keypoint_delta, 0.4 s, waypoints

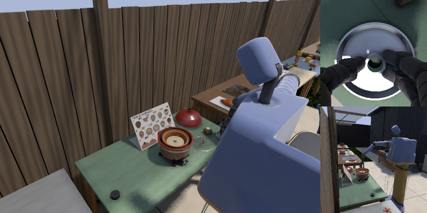R 628 1180 1506, -17 99 0, 2 1 100, 24, tips 0 -24 177, 15 21 179, -15 24 178. Base. Camera 1211, 2 51 86, 100 -3 0

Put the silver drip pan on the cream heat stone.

R500500500500501517499501484t500509497i500494497m500492498 B500500500
